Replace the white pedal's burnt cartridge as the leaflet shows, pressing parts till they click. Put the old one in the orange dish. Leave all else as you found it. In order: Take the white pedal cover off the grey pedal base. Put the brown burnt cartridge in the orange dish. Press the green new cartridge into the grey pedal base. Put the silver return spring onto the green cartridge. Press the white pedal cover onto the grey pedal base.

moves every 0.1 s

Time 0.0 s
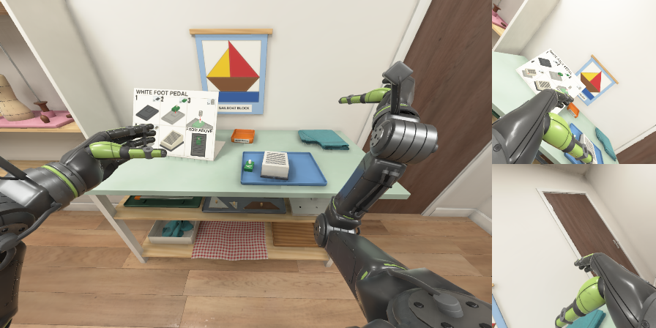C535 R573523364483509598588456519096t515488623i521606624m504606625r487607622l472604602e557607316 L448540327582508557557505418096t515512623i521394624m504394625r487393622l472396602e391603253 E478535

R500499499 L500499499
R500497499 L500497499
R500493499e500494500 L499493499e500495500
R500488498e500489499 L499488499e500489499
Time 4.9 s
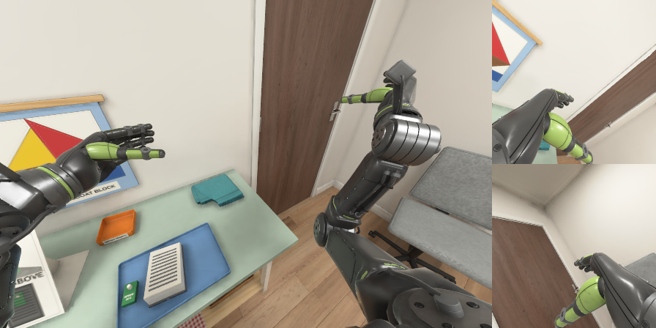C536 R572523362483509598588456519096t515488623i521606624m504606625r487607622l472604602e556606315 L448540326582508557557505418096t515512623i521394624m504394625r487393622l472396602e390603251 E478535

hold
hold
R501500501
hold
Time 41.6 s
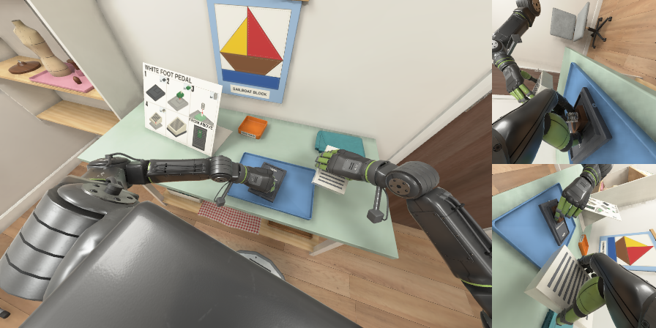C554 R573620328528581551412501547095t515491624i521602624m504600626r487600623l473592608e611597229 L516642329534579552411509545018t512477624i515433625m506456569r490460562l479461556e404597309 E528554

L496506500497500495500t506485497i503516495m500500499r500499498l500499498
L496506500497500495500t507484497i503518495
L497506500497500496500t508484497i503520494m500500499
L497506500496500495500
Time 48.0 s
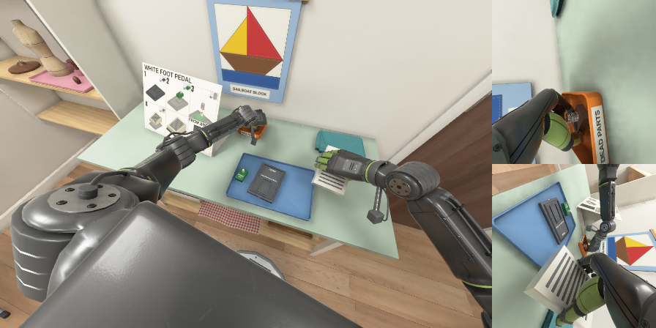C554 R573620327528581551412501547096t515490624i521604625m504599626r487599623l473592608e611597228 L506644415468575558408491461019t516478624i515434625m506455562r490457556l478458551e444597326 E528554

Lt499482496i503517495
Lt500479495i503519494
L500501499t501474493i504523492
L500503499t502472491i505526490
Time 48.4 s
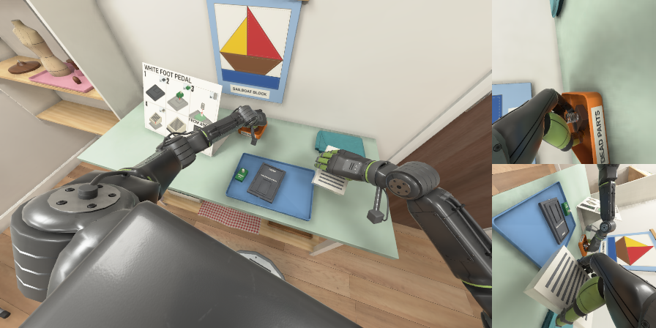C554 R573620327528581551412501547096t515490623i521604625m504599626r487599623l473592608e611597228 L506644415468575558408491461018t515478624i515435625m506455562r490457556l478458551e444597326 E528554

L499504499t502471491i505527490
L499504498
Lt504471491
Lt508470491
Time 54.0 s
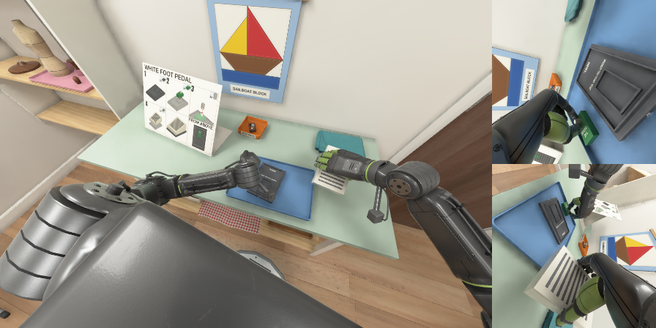C554 R573620328528581551412501547096t515490623i521604625m504599626r487599623l473592608e611597228 L494641343458586529444500417000t515464624i516441625m507456573r490460565l479461559e426615304 E528554

L500483499500501500500m500500497r500500497
L499484498500506500500m500500497r500500497l501499497
L498489499500512500500m500500497r500500497
L498492499500515500500
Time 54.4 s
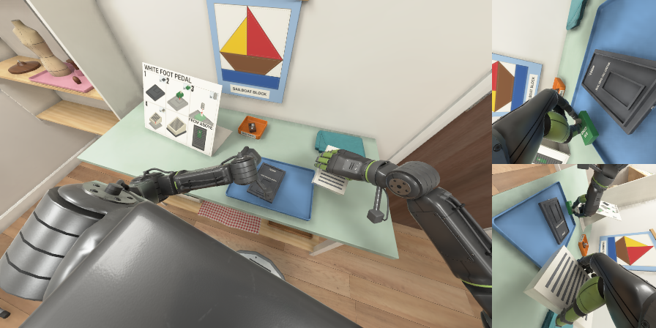C554 R573620328528581551412501547096t515490623i521604625m504599626r487599623l473592608e611597228 L494635343461586533436500423000t515463624i516441625m507456569r490460561l479460555e423612306 E528554

L499493498500515500500m500500497r500499497l500500498e480485506
L499494498500515500500
L499494498500515500500m500500497l500499498
L500495497500516500500
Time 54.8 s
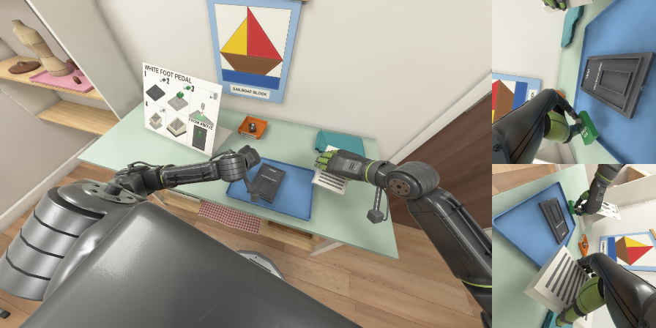C554 R573620328528581551412501547096t515490623i521604625m504599626r487599623l473592608e611597228 L494633343469586541420500439000t515463624i516441625m507456566r490459558l479460553e415606308 E528554

L501495496500516499500t501493498i501507499m500499498r499499499l500499499
L501496496500517499500
L502497495500518500500
L502498494499518500500t501491497i501509497m500500499r500499499
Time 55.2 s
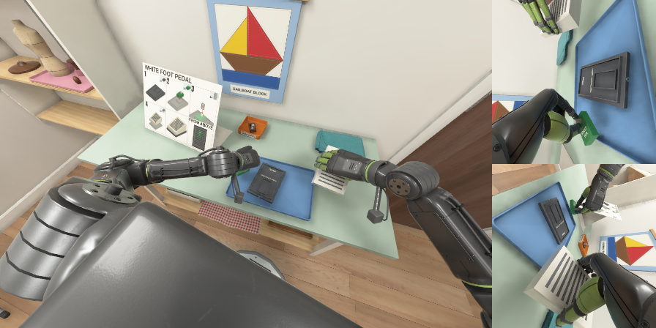C554 R573620328528581551412501547096t515490623i521604625m504599626r487599623l473592608e611597228 L496631342481586548407500462000t515463624i516441626m507455564r490458557l478459552e407599308 E528554

L503498494499518500500t501493498i501507498
L504498494500518500500t501491497i502509497
L504499493500519499500t501489496i502511496
L503499494500519499500t501491497i501509497l500499499
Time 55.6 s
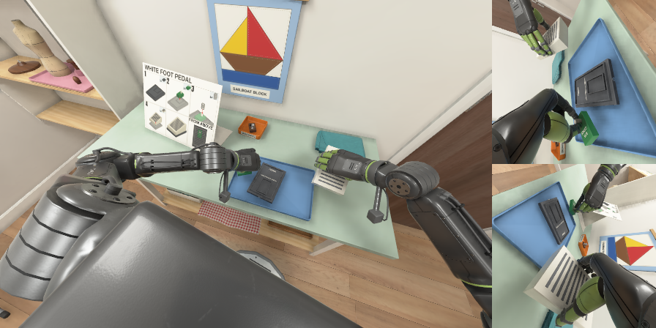C554 R573620328528581551412501547096t515490623i521604625m504599626r487599623l473592608e611597228 L498631339495586551401500490000t515463624i516442625m507455563r490457557l478459552e401592309 E528554

L503499494500518500500t501489496i501510496
L504499494499518500500t501491497i501508497r500499499
L504499494499519500500t501493498i501507498
L504499494500519500500t501492498i501508498
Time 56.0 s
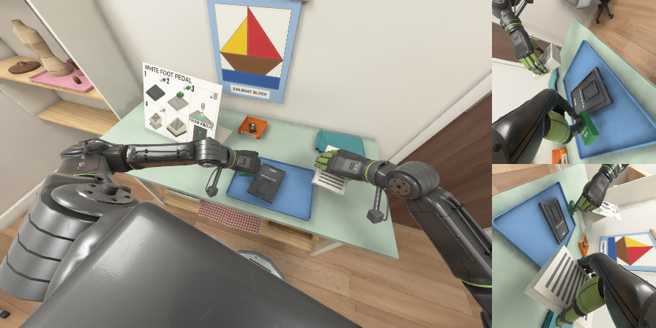C554 R573620328528581551412501547096t515490623i521604625m504599626r487599623l473592608e611597228 L500631338507586551401499515000t515463624i516441625m507455563r490457556l478458551e398585311 E528554

Rt497540503i499482503m502479499r500491501 L504499494500518499500t501490497i502510497
L503499494500518500500t501488496i502512496
L504499494500519500500t501487495i502513495
L504499495500519500500t501489496i502511496
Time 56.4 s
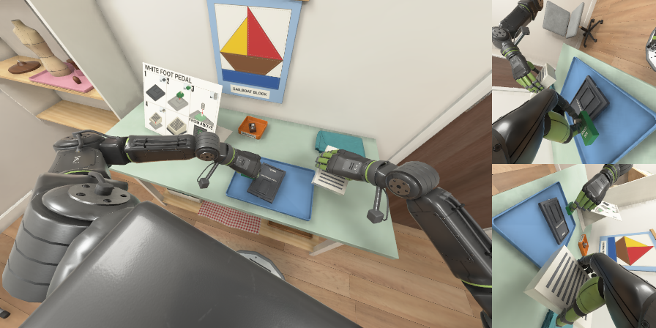C554 R573620328528581551412501547096t514489623i520602625m505599626r487599623l473592608e611597228 L502631335521586547409499542000t515463624i516442625m507455563r490457556l478458551e397581313 E528554

L504499495499519500500t501487496i502513495
L504499494499519500500t501489496i502511496
L504499494500519500500t501490497i501509497
L504499495500519500500t501493498i501506498
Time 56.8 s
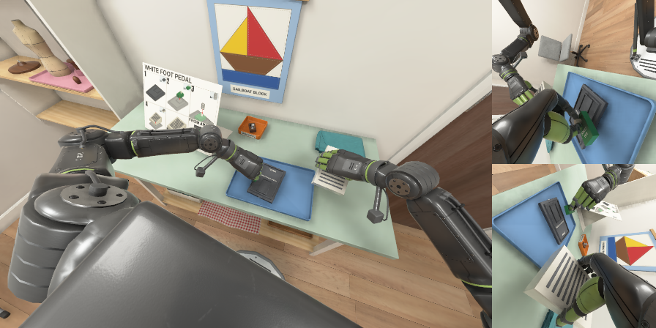C554 R573620328528581551412501547096t514489623i520602625m505599626r487599623l473592608e611597228 L505631333534586538427499568000t515463624i516442625m507455563r490457556l478458551e400580316 E528554

L504499496500519500500
L503498496500519500500i501507498r500500501l500501501
L504499496500519500500
L504499496500518500500
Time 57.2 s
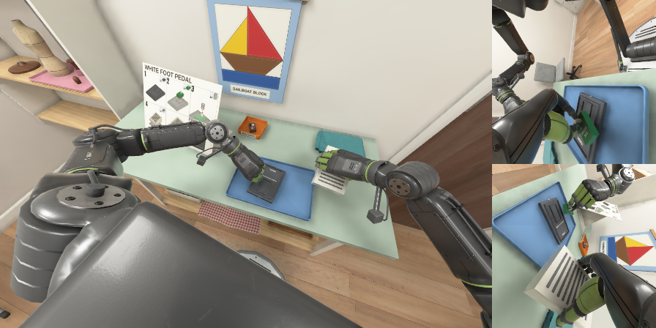C554 R573620328528581551412501547096t514489623i520602625m505599626r487599623l473592608e611597228 L506631331542586528446499584000t515463624i516441625m507455563r490457556l478458551e405583319 E528554

Rt499540503m500478499 L504499496500518500500
L504499496500519500500
L504499496500519500500
L504499496500518500500
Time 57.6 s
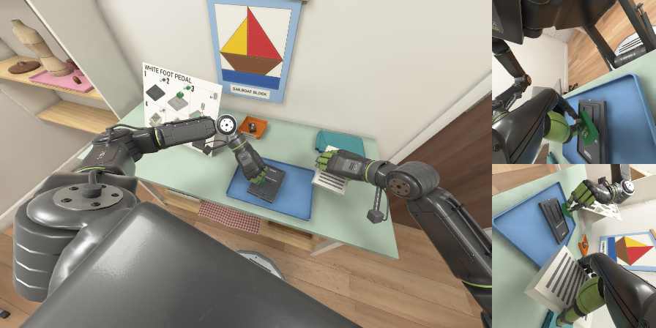C554 R573620328528581551412501547096t514489623i520602625m504599626r487599623l473592608e611597228 L509631329549586513476499597000t515464624i516441625m507455563r490457557l478459552e412585322 E528554

L504499496500518500500
L504499496500518501500e522501511
L505499497501518501500e523500511
L505499496501519500500e523501509
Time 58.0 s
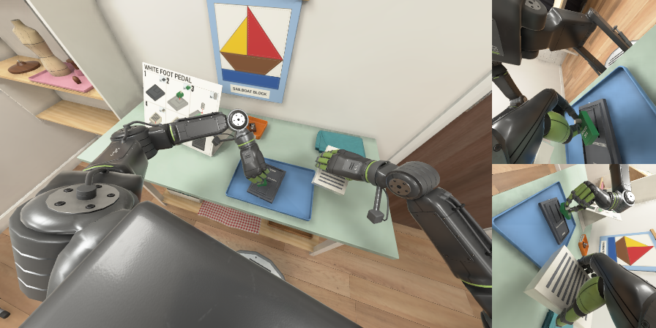C554 R573620327528581551412501547096t514489623i520602625m504599626r487599623l473592608e611597228 L511631327550586500503498600000t515464624i516441625m507455563r490457557l478459552e421586326 E528554

L505499496500519500500
L504500497500517500500
L503500497500515500500
L502500498500513500500
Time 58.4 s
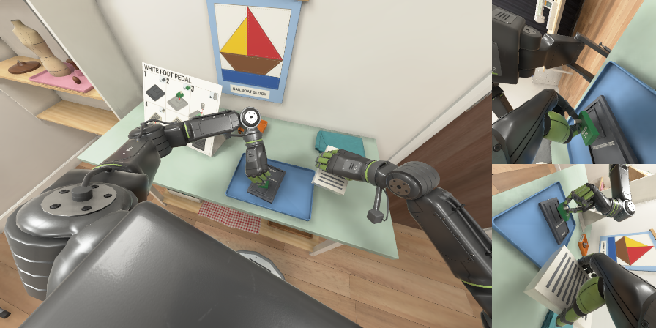C554 R573620327528581551412501547096t514489623i520602625m504599626r487599623l473592608e611597228 L512631325549586488527499596000t515464624i516441625m507455563r490457557l478459552e430587329 E528554

L501501498500511501500
L501502499500509501500
L501502500500509500500
L500502500501509500500
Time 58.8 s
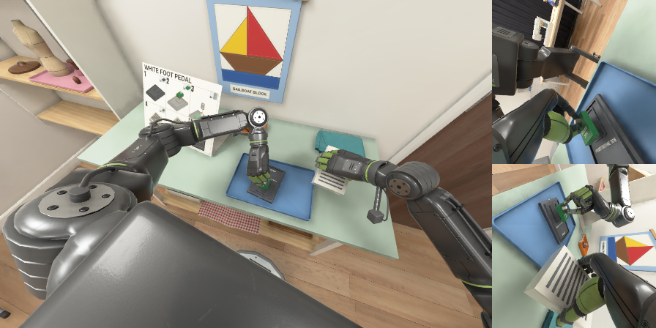C554 R573620327528581551412501547096t514489623i520602625m504599626r487599623l473592608e611597228 L513632325546586479542499591000t515464624i516441625m507455563r490457557l478459552e436588330 E528554

L500502499501509500500
L500501500500508500500
L500501500500506500500
L499500499500503500500
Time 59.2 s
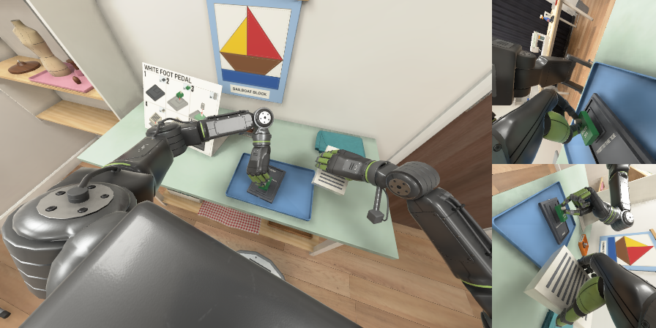C554 R573620327528581551412501547096t514489623i520602625m504599626r487599623l473592608e611597228 L513633325543587474554499584000t515464624i516441625m507455563r490457557l478459552e440588331 E528554

L499499499
hold
L500499499
hold
L500501498500501501500
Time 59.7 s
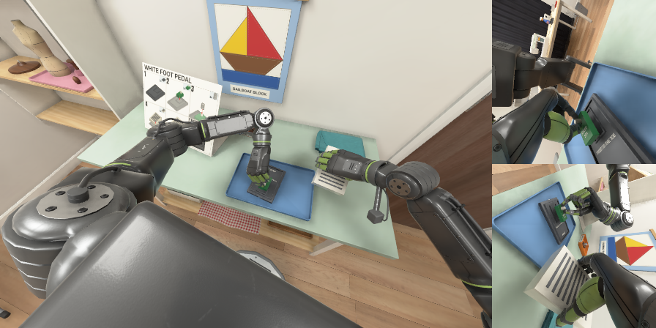C554 R573620327528581551412501547096t514489623i520602625m504599626r487599623l473592608e611597228 L513633325542587473555499583000t515464624i516441625m507455563r490457557l478459552e440588331 E528554

L499502498
L499502499499501501500
L499502499499502501500
L499502498499502501500
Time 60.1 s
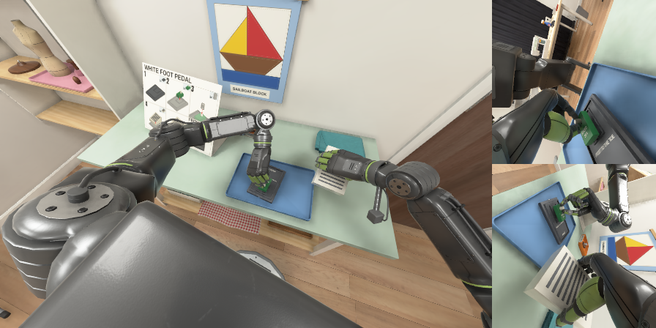C554 R573620327528581551412501547096t514489623i520602625m504599626r487599623l473592608e611597228 L513635325540587471557501582000t515464624i516441625m507455563r490457557l478459552e442588331 E528554

L499501498499501502500
hold
hold
hold
L499500499
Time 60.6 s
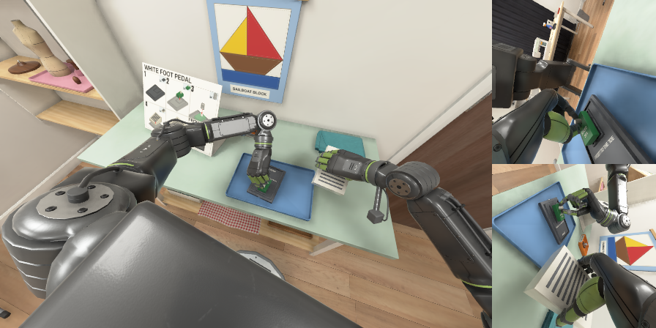C554 R573620327528581551412501547096t514489623i520602625m504599626r487599623l473592608e611597228 L513635324538587470558503582000t515464624i516441625m507455563r490457557l478459552e443588331 E528554

L499500499500501501500
L499501499
L500502499
L500503499
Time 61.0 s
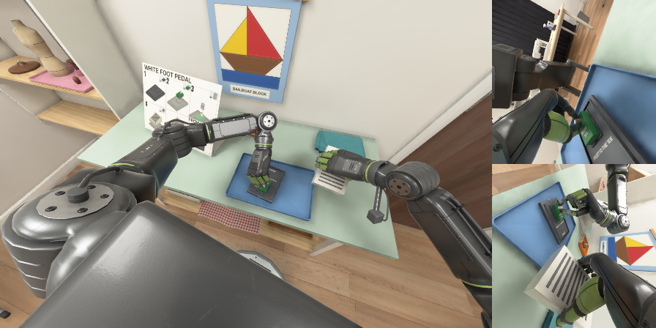C554 R573620327528581551412501547096t514489623i520602625m504599626r487599623l473592608e611597228 L512636324537588469559503581000t515464624i516441625m507455563r490457557l478459552e443589331 E528554

Rt500540503i501485503 L500503499
hold
Li501509497
Lt501491497i502511496
Lt501489497i502512496r500500499
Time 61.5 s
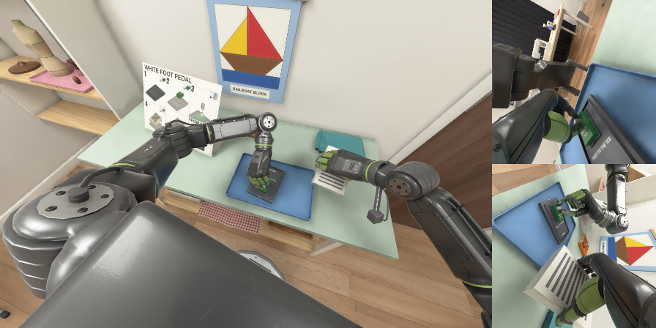C554 R573620327528581551412501547096t515490624i521602625m504599626r487599623l473592608e611597228 L513637324537588470559503581000t515463624i516441625m507455563r490457557l478459552e444589331 E528554

L499501499t501487496i502515495l501499499
L499504500499500501500t502485495i503516494
L500508500t502484494i503517493
L501510500498500502500t503485495
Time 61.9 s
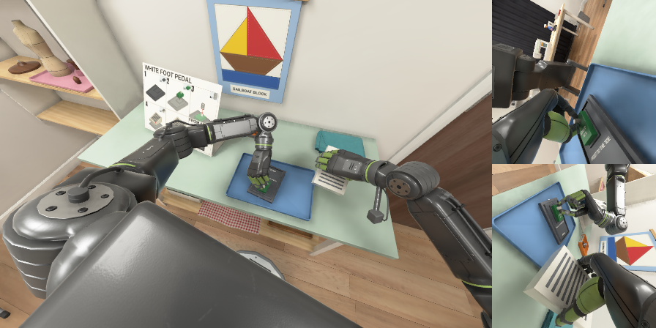C554 R573620328528581551412501547096t515490624i521602625m504599626r487599623l473592608e611597228 L513637325537587469559504581000t514462624i516441626m507455563r490457556l478458551e444589331 E528554

L501512501497500502500t503485494
L501515501497500502500
L501517500497500503500
hold
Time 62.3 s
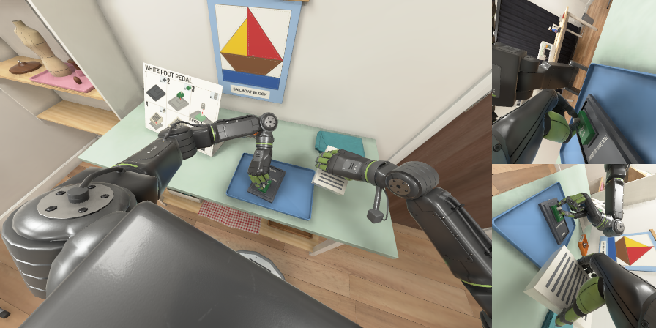C554 R574620328528581551412501547096t515490624i521602625m504599626r487599623l473592608e611597229 L513638326535586463559510580000t512459622i515439626m507455563r490457556l478458551e448590331 E528554

hold
L499512497503499500500e497501500
L499507496505499499500
L498503496506500499500
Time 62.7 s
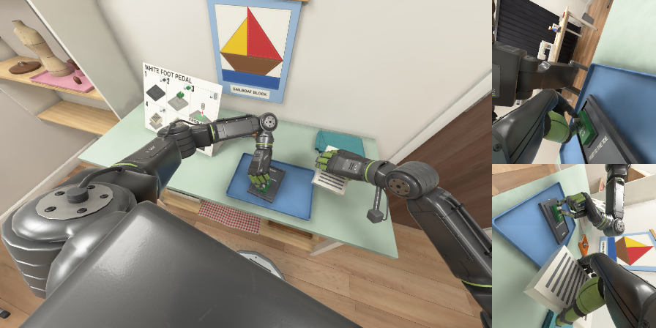C554 R573620328528581551412501547096t515490624i521602625m504599626r487599623l473592608e611597229 L513638326536586465558509581000t512460623i515439625m507455563r490457556l478458551e446589332 E528554

L498498496505500499500
L499496497503500499500
Rt498540503m500479499 L499494498i503516494
Lt501490497i502511497m500499499
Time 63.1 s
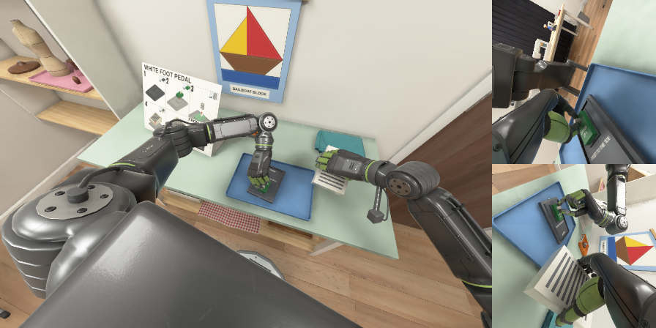C555 R573620327528581551412501547096t515490624i521602625m504599626r487599623l473592608e610597228 L513637324537588469559504581000t515462623i516441625m507455563r490457556l478458551e444588331 E528554

L499496499t501487496i502513496
Lt500489496i501511496
Lt500486495i502512496
Lt501484494i503515495
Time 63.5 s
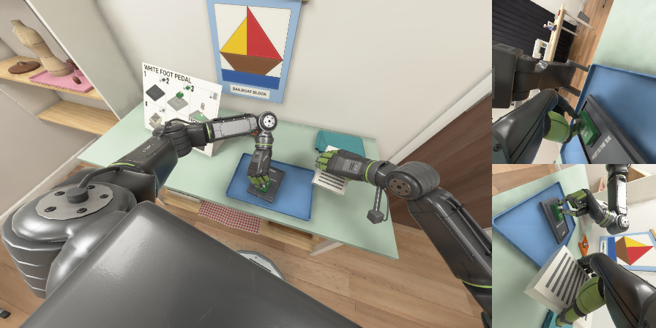C554 R573620327528581551412501547096t515490624i521602625m504599626r487599623l473592608e611597228 L512636324537588469559504581000t515462624i516441625m507454562r490457556l478458551e443588331 E528554

L499501499t501483493i503516494
L499503499t500483494
Lt500486495i502514495
Lt500485494i502515494
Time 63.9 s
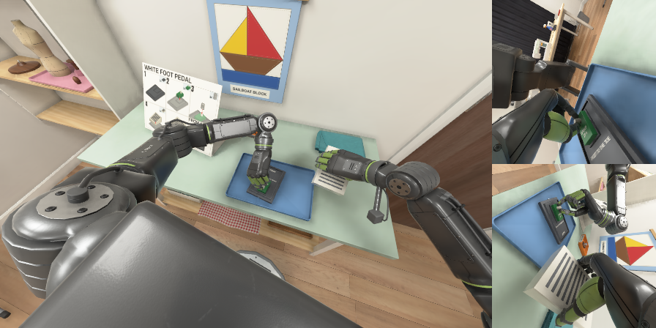C554 R573620327528581551412501547096t515490624i521602625m504599626r487599623l473592608e611597228 L512637324537588469559504581000t514462624i516441625m507454562r490457556l478458551e443588331 E528554

Lt500486495i501514495
Lt499491497i500508497
L500499499t500495498i501505498
Lt500498499i501502499
Lt501501500i501500500
Lt500503500i500498500
Lt500505500i500496500
Lt500516500i499486500m500501505r500502503l500502504
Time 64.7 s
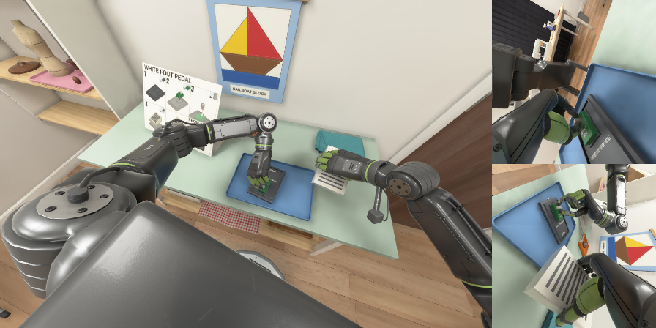C554 R573620327528581551412501547096t515490624i521602625m504599626r487599623l473592608e611597228 L512637324537588469559504581003t514465624i516438625m507454562r490457556l478458551e444588331 E528554

Lt500513501i499490500m500503507l500501503
Lm499501508r500502507l501502505
Rt497540503 Lt501503500m499500506r500500504l500501503
Lm500500505r500500503l500500503
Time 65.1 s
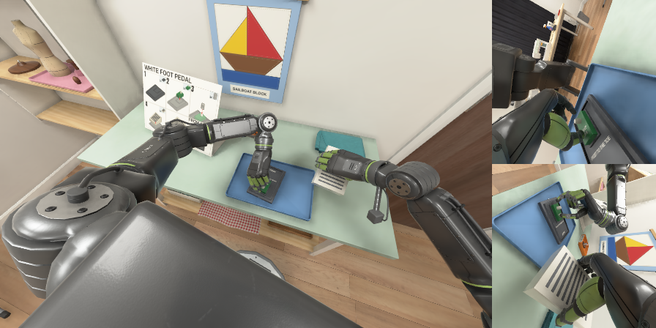C554 R573620327528581551412501547096t515490623i521602625m504599626r487599623l473592608e611597228 L512637324537588469559504581021t514478624i515428625m506456571r490459562l479460556e444588331 E528554

L499498499m500500502r500500502l500500502
L499491499500499500500m500500502
L499484500500498500500r500500502l500500501
L499482499501493500500r500500502l500500501
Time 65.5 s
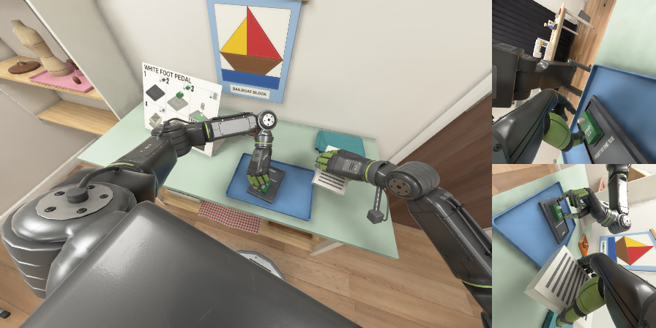C554 R573620327528581551412501547096t514490623i521602625m504599626r487599623l473592608e611597228 L512634324537588470557504582021t515479624i515427625m506457574r490459564l478460558e443587331 E528554

L499485499501487499500
L498489502501484499500r500501501
L498492507501483499500l501501501
L498496511500483499500
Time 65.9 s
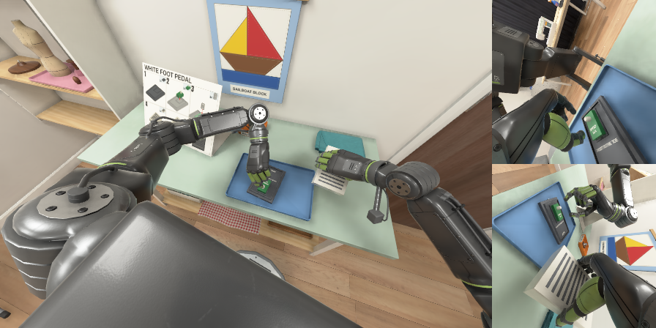C554 R573620327528581551412501547096t514490623i521602625m504599626r487599623l473592608e611597228 L512629326544588481538501593022t515479624i515427625m506457574r490460566l478461559e435586331 E528554

L497498514500482499500e482496498
L497499515501481499500
L498499515502481499500
L498499515501481499500
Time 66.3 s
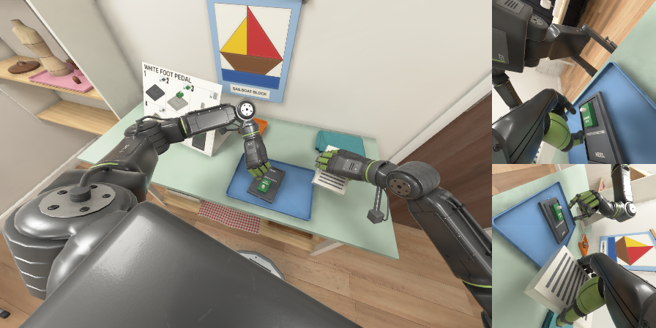C554 R573620327528581551412501547096t514490623i521602625m504599626r487599623l473592608e611597228 L512629333549587495510500599022t515479624i515427625m506457574r490460566l479461560e427585329 E528554

L498499515501481499500
L498500515501482499500
L498500514501482499500
L498499514502481499500
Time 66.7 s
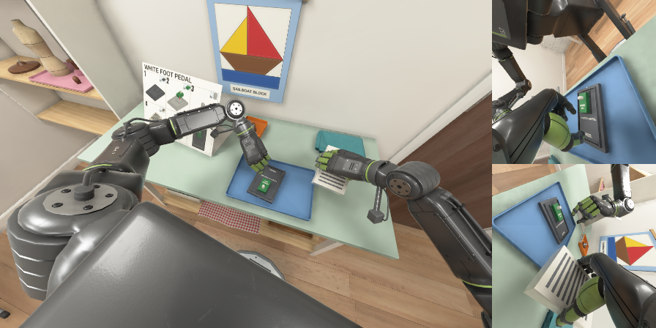C554 R573620327528581551412501547096t514490623i521602625m504599626r487599623l473592608e611597228 L511629341549586510482499598022t515479624i515427625m506457574r490460566l479461560e420585327 E528554

L498499515502481499500
L498499515501481499500
L499499515501481499500
L499499514501482499500e489495496
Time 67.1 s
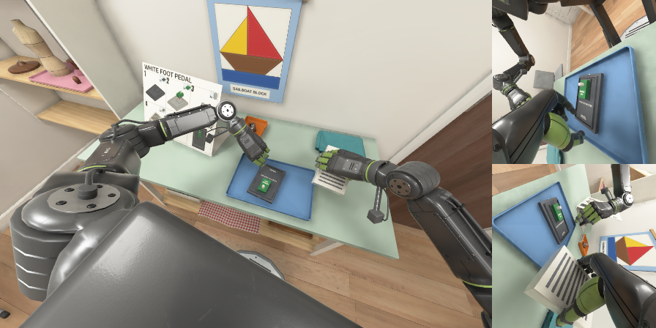C554 R573620327528581551412501547096t514490623i521602625m504599626r487599623l473592608e611597228 L510629349545586525454498589022t515479624i515427625m506457574r490460566l479461560e415584324 E528554

L499499515502482499500
L499499515502481499500
L500499514501481499500
L500499515501481499500
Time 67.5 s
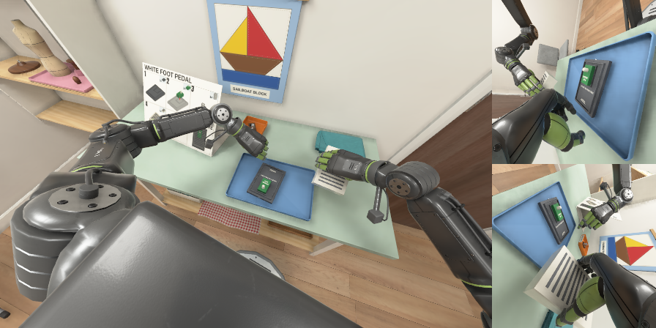C554 R573620327528581551412501547096t514490623i521602625m504599626r487599623l473592608e611597228 L509629356537584538431498572022t515479624i515427625m506457574r490460566l479461560e411582323 E528554

L500500515502482499500
L499500515502482499500
L499499516501481499500
L499499520501481499500
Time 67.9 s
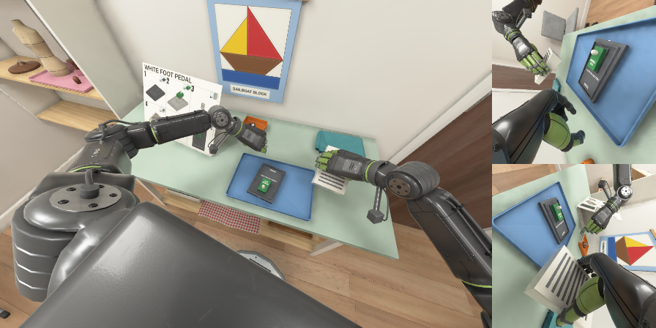C554 R573620327528581551412501547096t514490623i521602625m504599626r487599623l473592608e611597228 L509629363528583548415498553022t515479624i515427625m506457574r490460566l479461560e409582322 E528554

L499499525502481499500
L499499529502481499500
L499498531502481499500
L499499531501481499500
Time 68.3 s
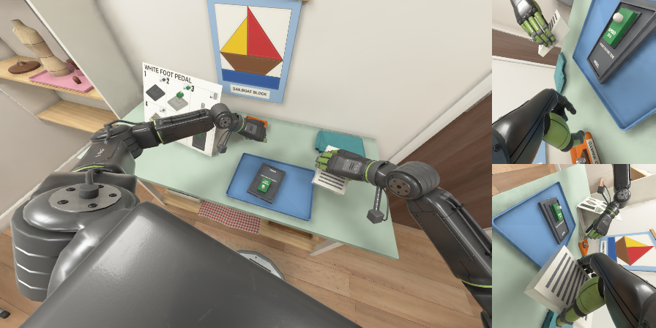C554 R573620327528581551412501547096t514490623i521602625m504599626r487599623l473592608e611597228 L508629377513582556403499523022t515479624i515427625m506457574r490460566l479461560e412583323 E528554

L498499532501481499500
L498499532502481499500
L499499532502481500500
L499499532501481500500
